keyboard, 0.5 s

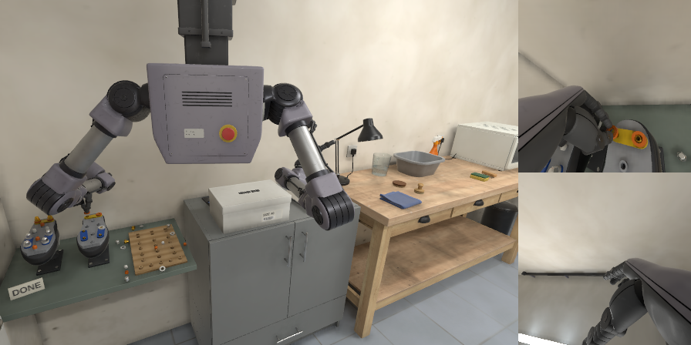R 253 246 1137, 72 -68 11, -50 -41 76, 96, tips 15 -12 123, 26 105 124, 5 106 125, -16 106 122, -40 102 103. L -724 608 1139, 2 100 0, 91 -1 -41, 0, tips 14 -37 123, 21 -55 124, 5 -45 63, -12 -43 56, -28 -40 51. Base. Camera 813, 1 34 94, 100 -3 0

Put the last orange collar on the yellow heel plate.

L> a2 f7 i1 l1
